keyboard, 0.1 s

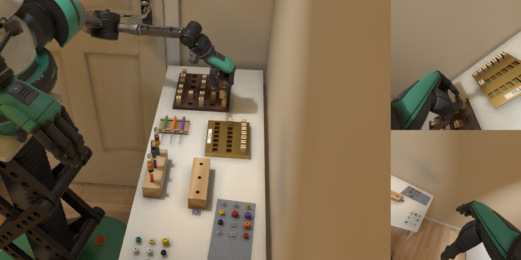R -256 556 591, -1 100 0, 95 1 -31, 96, tips 15 -12 123, 21 106 124, 4 106 125, -13 107 122, -28 104 102. L 87 923 1249, 1 100 1, -100 1 9, 4, tips 15 -33 124, 16 -59 125, 7 -45 63, -10 -43 56, -22 -42 51. Base. Camera 1036, 0 66 75, 100 0 0

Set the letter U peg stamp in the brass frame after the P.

L> d6 f3 s22 x3
